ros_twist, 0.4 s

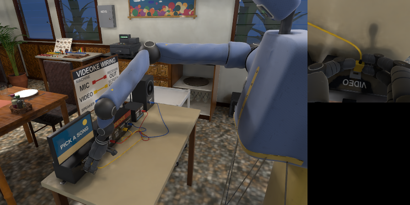R 846 213 41, 38 -4 -92, 1 100 -4, 12, tips 0 -18 158, 15 15 159, -15 18 160. Base. Camera 351 916 747, 22 -88 -42, -97 -23 -3

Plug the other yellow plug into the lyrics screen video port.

twist: {linear: {x: 0.026, y: -0.005, z: 0.001}, angular: {x: 0.03, y: -0.02, z: 0.00}}
gripper: {position: 0.000}
thumb: {thumb_x: 0.000, thumb_y: 0.000, thumb_z: 0.000}
index: {index_x: 0.000, index_y: 0.000, index_z: 0.000}
middle: {middle_x: 0.000, middle_y: 0.000, middle_z: 0.000}
cmd_vel: {linear: {x: 0.000, y: 0.000}, angular: {z: 0.000}}
